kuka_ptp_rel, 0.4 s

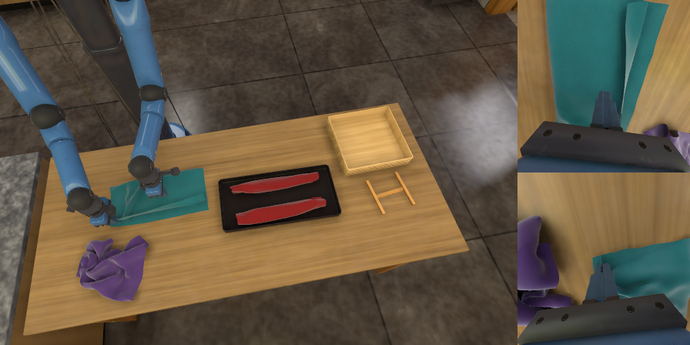R joints -18 32 53 0 -85 -71, 591 -51 26, 0 0 -100, -100 2 0, 2. L joints -8 16 84 0 -100 -84, 533 153 59, 0 0 -100, 100 -2 0, 0. Torso joints 757. Base. Camera 1034 459 1121, -44 6 -90, 19 98 -2

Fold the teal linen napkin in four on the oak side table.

R: PTP_REL {A1 0.13, A2 -0.05, A3 -0.01, A4 -0.12, A5 0.27, A6 4.51}
R: GRIP(4.4)
L: GRIP(3.3)
